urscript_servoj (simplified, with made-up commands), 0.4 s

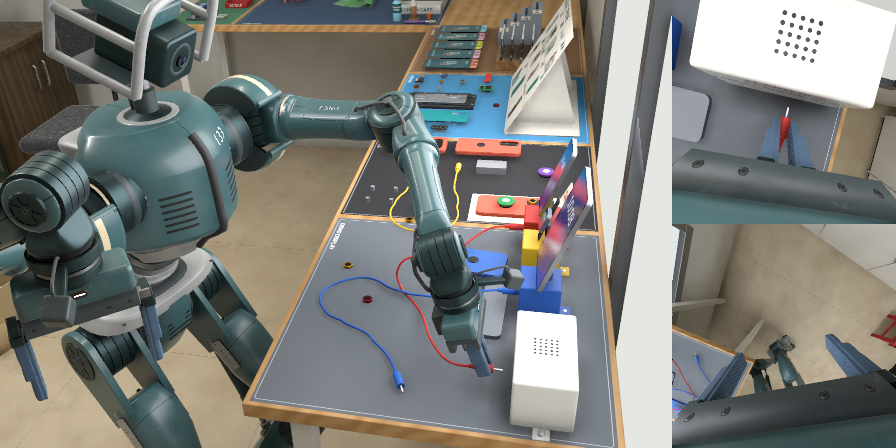R joints 149 70 -119 95 -69 115 -125, 375 -420 314, 0 -1 -100, -50 -86 1, 110. L joints 99 7 -115 64 -90 68 -102, 610 55 46, 29 11 -95, 33 -94 0, 12. Torso joints 330. Base. Camera 936 -747 818, -50 70 -51, 83 55 -7
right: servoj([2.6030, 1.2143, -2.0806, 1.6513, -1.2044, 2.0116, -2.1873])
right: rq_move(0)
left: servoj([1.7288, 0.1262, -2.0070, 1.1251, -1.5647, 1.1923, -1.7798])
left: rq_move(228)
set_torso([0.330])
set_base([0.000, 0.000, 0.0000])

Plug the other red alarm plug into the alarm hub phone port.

left: servoj([1.7230, 0.1253, -2.0090, 1.1211, -1.5683, 1.1861, -1.7831])
left: rq_move(255)
set_base([0.000, 0.000, -0.0003])
